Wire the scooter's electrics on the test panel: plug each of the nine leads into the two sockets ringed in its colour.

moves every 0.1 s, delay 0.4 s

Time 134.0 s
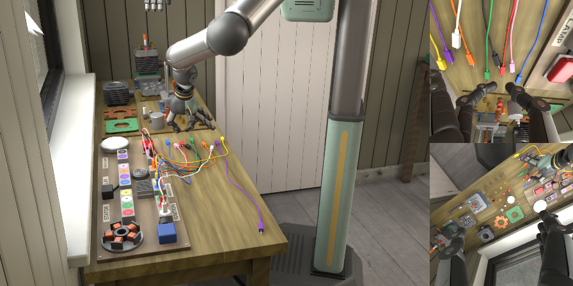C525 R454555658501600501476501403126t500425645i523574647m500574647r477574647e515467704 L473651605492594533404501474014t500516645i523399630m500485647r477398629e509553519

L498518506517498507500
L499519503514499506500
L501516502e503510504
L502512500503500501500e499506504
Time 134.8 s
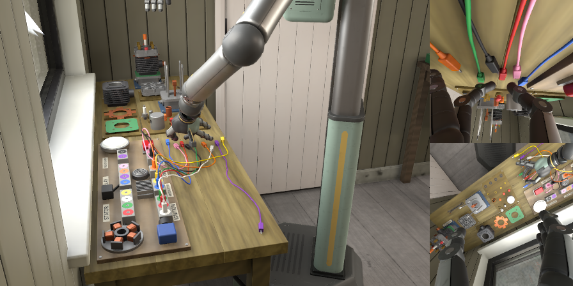C525 R454555658501600501476501403126t500425645i523574647m500574647r477574647e515467704 L472663611480576561404499471019t500519645i523399630m500482647r477398629e518559517

L505499487t500501500
L504499489
L503499493
L502499499
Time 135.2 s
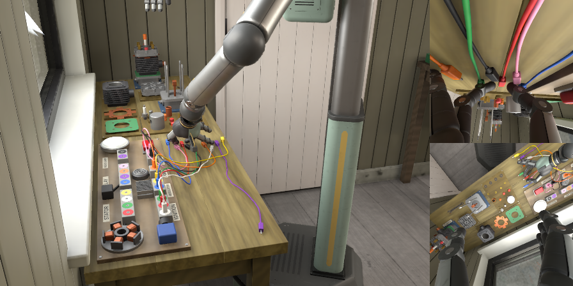C525 R454555658501600501476501403126t500425645i523574647m500574647r477574647e515467704 L473664606480576562404499471019t500519645i523399630m500482647r477398629e520557515

L500500506
L498501511t500500499
L498503509
L500504504
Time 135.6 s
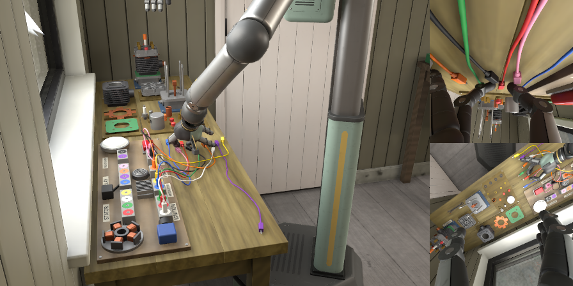C525 R454555658501600501476501403126t500425645i523574647m500574647r477574647e515467704 L474664602480576562404499471020t500520645i523399630m500482647r477398629e521555513

L501504500t500500501i500499499
Lt500500501i500499499
Lt500499500i500501500m500504499r500501501
Lt500494498i500503503m500511496r500505504
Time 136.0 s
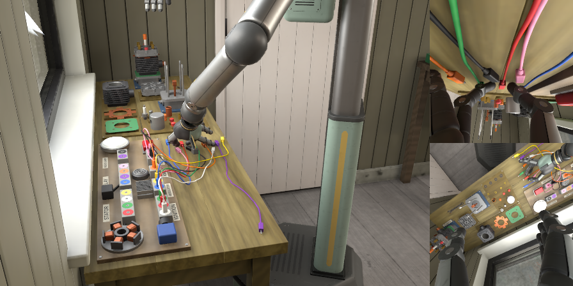C525 R454555658501600501476501403126t500425645i523574647m500574647r477574647e515467704 L473665605480576562404499471020t500520645i523397629m500482646r477398629e520557515

Lt500490496i500506506m500518493r500506505
Lt500482492i500508507m500527487r500506505
Lt500476488m500530482r500506505
Li500507506m500528483r500506505
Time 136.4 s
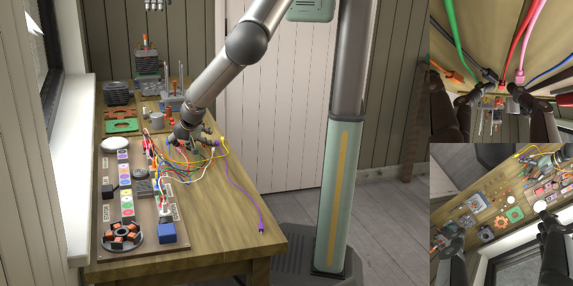C525 R455555658500600501476501403126t500425645i523574647m500574647r477574647e515467704 L473665605480575563404499471020t500519645i523397629m500482646r477398629e520558515

Lt500477489i500508507m500528483r500507505
Li500509507r500507504
Li500509508r500506504
Li500508507r500507504
